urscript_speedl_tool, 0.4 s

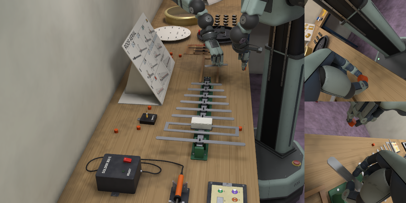R 249 741 1535, 0 100 0, 32 0 -95, 6, tips 15 26 90, 15 50 91, 6 38 54, -8 36 47. L 353 715 1466, 0 100 0, -41 0 -91, 3, tips 12 -28 104, 13 -50 105, 6 -38 53, -8 -36 47. Base. Camera 1638, -2 51 86, 100 5 0

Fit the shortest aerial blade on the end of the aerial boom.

speedl(in_tool([-0.109, 0.044, 0.030, 0.00, -0.01, 1.01]), a=5) # right
rq_move(255) # right
set_thumb([0.000, 0.000, 0.000]) # right
set_index([0.000, 0.000, 0.000]) # right
set_middle([0.000, 0.000, 0.000]) # right
set_ring([0.000, 0.000, 0.000]) # right
speedl(in_tool([0.000, 0.000, 0.000, 0.00, 0.00, 0.00]), a=5) # left
rq_move(255) # left
set_thumb([0.000, 0.000, 0.000]) # left
set_index([0.000, 0.000, 0.000]) # left
set_middle([0.000, 0.000, 0.000]) # left
set_ring([0.000, 0.000, 0.000]) # left
set_base([0.000, 0.000, 0.000])
